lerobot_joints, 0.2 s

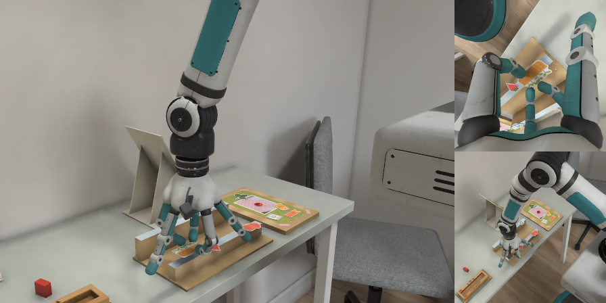R joints -18 48 110 0 21 29, 515 146 55, 0 0 -100, 98 -21 0, 29, tips 0 -26 133, 100 -32 140, 12 18 133, -12 17 133, -103 -34 137. Torso joints 777. Base. Camera -10 630 451, 65 -71 -28, -74 -68 2
{"j1.pos": -17.7, "j2.pos": 48.3, "j3.pos": 110.1, "j4.pos": 0.1, "j5.pos": 21.2, "j6.pos": 29.4, "grip.pos": 18, "thumb_x.pos": 0.0, "thumb_y.pos": -25.5, "thumb_z.pos": 132.9, "index_x.pos": 99.6, "index_y.pos": -32.1, "index_z.pos": 140.2, "middle_x.pos": 12.4, "middle_y.pos": 17.7, "middle_z.pos": 132.7, "ring_x.pos": -11.9, "ring_y.pos": 16.7, "ring_z.pos": 132.5, "little_x.pos": -103.5, "little_y.pos": -33.8, "little_z.pos": 137.3, "t1.pos": 776.6, "forward.pos": 0.0, "left.pos": 0.0, "turn_left.pos": 0.0}

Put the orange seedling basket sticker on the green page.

{"j1.pos": -17.7, "j2.pos": 48.3, "j3.pos": 110.0, "j4.pos": 0.1, "j5.pos": 21.3, "j6.pos": 29.4, "grip.pos": 9, "thumb_x.pos": 0.0, "thumb_y.pos": -22.6, "thumb_z.pos": 131.0, "index_x.pos": 104.1, "index_y.pos": -33.6, "index_z.pos": 136.5, "middle_x.pos": 12.4, "middle_y.pos": 13.7, "middle_z.pos": 130.7, "ring_x.pos": -11.8, "ring_y.pos": 15.7, "ring_z.pos": 131.8, "little_x.pos": -104.5, "little_y.pos": -33.8, "little_z.pos": 136.3, "t1.pos": 776.6, "forward.pos": 0.0, "left.pos": -0.1, "turn_left.pos": 0.0}
